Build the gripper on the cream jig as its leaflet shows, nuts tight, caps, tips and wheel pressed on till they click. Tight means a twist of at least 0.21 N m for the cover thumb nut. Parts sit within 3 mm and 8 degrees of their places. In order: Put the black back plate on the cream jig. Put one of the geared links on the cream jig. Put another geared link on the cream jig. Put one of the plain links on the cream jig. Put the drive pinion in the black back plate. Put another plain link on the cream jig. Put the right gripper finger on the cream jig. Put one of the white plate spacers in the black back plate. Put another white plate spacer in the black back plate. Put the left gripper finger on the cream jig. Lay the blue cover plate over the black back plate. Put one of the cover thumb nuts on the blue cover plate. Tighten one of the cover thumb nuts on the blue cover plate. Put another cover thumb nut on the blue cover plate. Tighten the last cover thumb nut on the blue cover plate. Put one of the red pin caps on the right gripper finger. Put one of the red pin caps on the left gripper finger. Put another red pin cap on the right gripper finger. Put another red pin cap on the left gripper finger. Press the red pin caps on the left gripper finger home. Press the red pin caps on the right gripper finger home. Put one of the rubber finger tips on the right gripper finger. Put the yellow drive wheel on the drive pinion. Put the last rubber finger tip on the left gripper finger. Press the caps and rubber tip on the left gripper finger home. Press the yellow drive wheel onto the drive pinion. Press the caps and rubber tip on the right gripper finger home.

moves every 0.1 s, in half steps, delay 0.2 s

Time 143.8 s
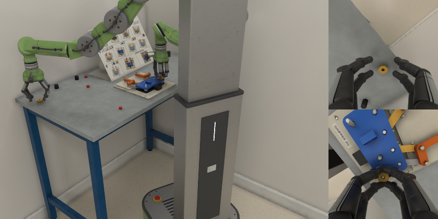C529 R497680673500600500460500592000t519496645i518505645m482504645r482498644e566631639 L349683620500600500402500482047t518532646i518469647m482469646r482531646e424612605

R502498499
Rm500475485r500522487
Rt499515491i500478487m500479487r500519489
R502496499t499505496i500490494m500491494r500506496
Rt499492500i500505500m500507500r500491501
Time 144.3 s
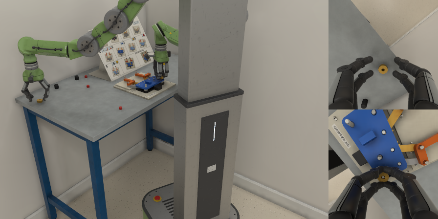C529 R497680673500600500460500592000t519496646i518506645m482504645r482498644e566631639 L349683620500600500402500482047t518532646i518469647m482469646r482531646e424612605

R500494498t499489501i500510501m500513502r500486503
R500488498t499489502i500512502m500515503r500484504
R503484497t499492501i500510502m500512502r500486503
R502482499500480500500t500498500i500503501m500504501r500492501
R502484500500442500500m500499500r500499500
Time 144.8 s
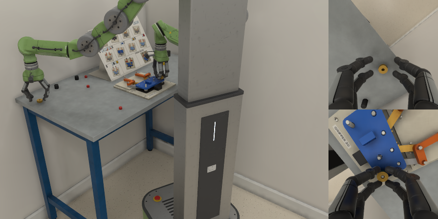C529 R497679673500600500460499592013t518485646i518514646m482514646r482487646e566631640 L349683620500600500402500482047t518532646i518469647m482469646r482531646e424612605

R504490501500408500500r500503499
R504494499500390500500t500501500
R502498499500382500500
R502500499500380500500i500499500e500482500 Le498500500
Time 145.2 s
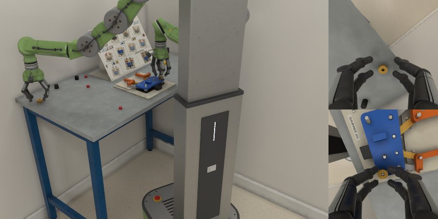C529 R497676673499600500430499572019t518483646i518517647m482517647r482481647e565630640 L349683620500600500402500482047t518532646i518469647m482469646r482531646e424612605

R502500499500382498500r500501500
R502498499500382500500
R502498499502380500500
R504500501502382500500
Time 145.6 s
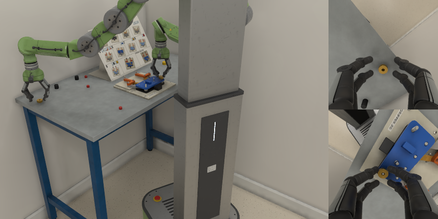C529 R497676673500600500400500496017t518483646i518517647m482517647r482483646e566627639 L349683620500600500402500482047t518532646i518469647m482469646r482531646e424612605

R504500499500382500500
R502498500500382500500
R502498499500382500500
R502498499500380500500
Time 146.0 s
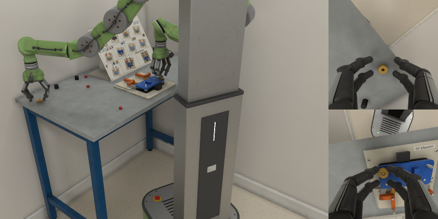C529 R497676673500600500437500422017t518483646i518516647m482517647r482483646e566625639 L349683620500600500402500482047t518532646i518469647m482469646r482531646e424612605

R502500499500380500500
R502500500502382500500
R502500499502382500500
R502498499500382500500e500478500 Le498500500
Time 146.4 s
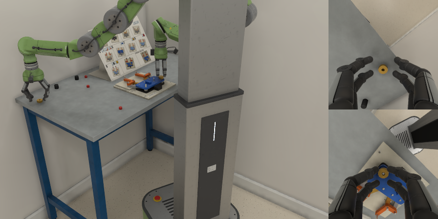C529 R497675673500600500517500401017t518483646i518516647m482517647r482483646e566622639 L349683620500600500402500482047t518532646i518469647m482469646r482531646e424612605

R502498499500382500500
R502498499500382500500
R502500499500382500500
R504500501500382500500
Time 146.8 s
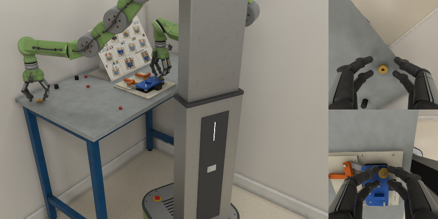C529 R497675673500600500585500447017t518483646i518516647m482517647r482483646e567618639 L349683620500600500402500482047t518532646i518469647m482469646r482531646e424612605

R504498499500382502500
R502498499500382502500
R502500499500380500500
R502498500502380500500
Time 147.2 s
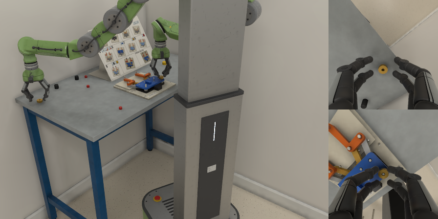C529 R497675673500600500596500528017t518483646i518516647m482517647r482483646e567615639 L349683620500600500402500482047t518532646i518469647m482469646r482531646e424613605

R502498499500386500500
R502500499500392500500
R502498500500418500500
R504498499500460500500
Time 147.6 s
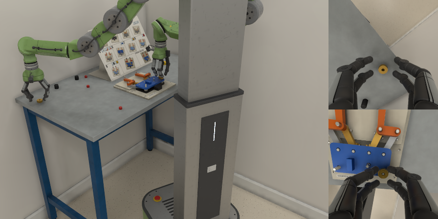C529 R497676673500600500543500590017t518483646i518516647m482517647r482483646e567613639 L349683620500600500402500482047t518532646i518469647m482469646r482531646e424613605

hold
R502500499
R502500500500500502500
hold
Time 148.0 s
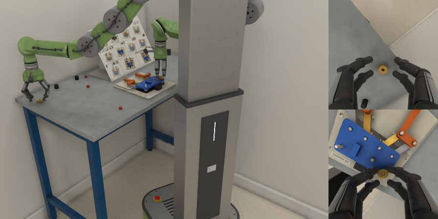C529 R497675673500600500508500600017t518483646i518516647m482517647r482483646e567611639 L349683620500600500402500482047t518532646i518469647m482469646r482531646e424613605

hold
R502512499t500505500i500494500m500495500r500505500
R502522499
R504522499t500505500i500494500m500495500r500505500
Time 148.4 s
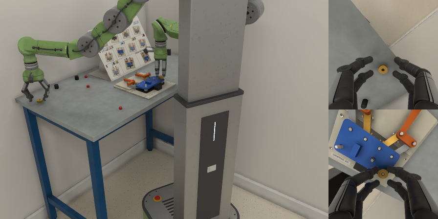C529 R497676673500600500507500600016t518484646i518516647m482516647r482484647e567611639 L349683620500600500402500482047t518532646i518469647m482469646r482531646e424613605

R502512500t500505500i500494500m500494500r500505500
Rt500505500i500494500m500495500r500505500
R502500499500506500500t500499500i500494500m500494500r500501500
R502498499500540500500t500509495i500486492m500486493r500514493
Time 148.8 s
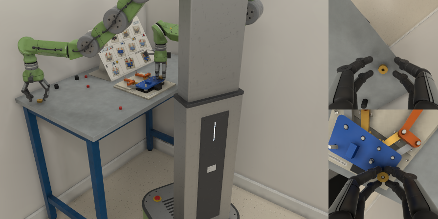C529 R497680673500600500507500600002t518490647i518509647m482510647r482489647e567613639 L349683620500600500402500482047t518532646i518469647m482469646r482531646e424613605

R502500499500578500500t500520490i500472483m500471483r500529484
R502500499500604500500t500522489i500471481m500471482r500530483
R502498500502614500500t500521488i500469479m500470480r500531481e500508500
R502496500501616502500t499522486i500469477m500469478r500530479
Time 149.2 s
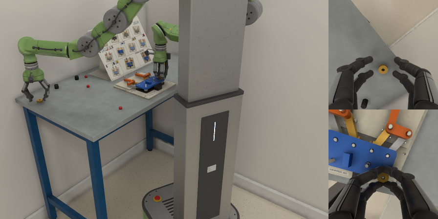C529 R497680673500600500543500590000t519496645i518502645m482505645r482494645e567614639 L349683620500600500402500482047t518532646i518469647m482469646r482531646e424613605

R500496498500618502500t499523485i500467476m500467476r500531478
R500498500500618500500
R502498500500618500500
R502496500500618500500i500466475
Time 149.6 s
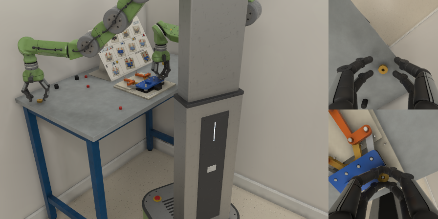C529 R497680673499600500596501529000t520497645i518502645m482504645r482498644e567616639 L349683620500600500402500482047t518532646i518469647m482469646r482531646e424612605

R502498500500618500500
R502498500500618500500
R502498500500618502500
R502498500500618502500i500465474
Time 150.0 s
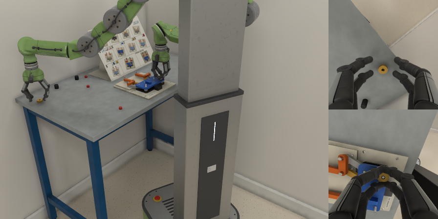C529 R497680673500600500585500448000t520497644i518503646m482504645r482498644e567619639 L349683620500600500402500482047t518532646i518469647m482469646r482531646e424612605

R502498500500620500500t498522486
R502498499498620500500
R502498499500618500500i500464473m500466475
R502498499500618500500e498508501
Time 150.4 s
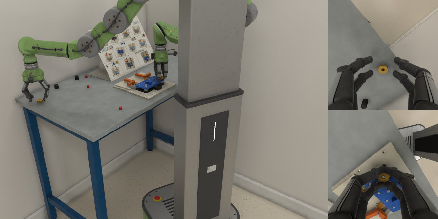C529 R497680673500600501518501402000t520498644i518504646m482504645r482498644e567622639 L349683620500600500402500482047t518532646i518469647m482469646r482531646e424613605

R502498499500618502500
R502498499500618502500
R502498499500618502500
R502498499500618500500
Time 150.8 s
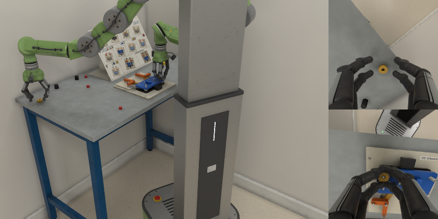C529 R497680673500600500438500421000t520499643i518504646m482504645r482498644e567624639 L349683620500600500402500482047t518532646i518469647m482469646r482531646e424613605

R502498499500618500500
R502498499500618500500
R502498500500618502500
R500498500500618502500
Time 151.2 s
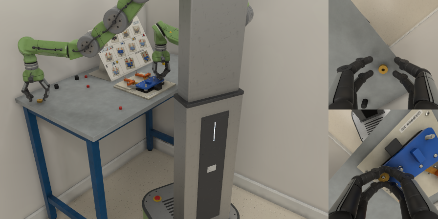C529 R497680673500600500400500494000t520499643i518505647m482504645r482498644e566627639 L349683620500600500402500482047t518532646i518469647m482469646r482531646e424613605

R500498500500618500500i500462471
R502498500500612500500
R500498500500598500500i500461471
R500498500500562500500
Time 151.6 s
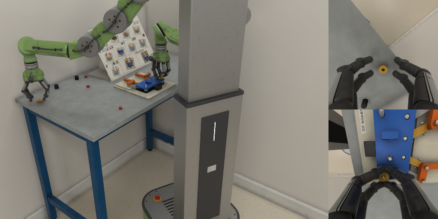C529 R497680673500600500429500570000t520499643i518506648m482504645r482498644e566629639 L349683620500600500402500482047t518532646i518469647m482469646r482531646e424613605

hold
hold
hold
Rt499517490i500465475m500470479r500528482
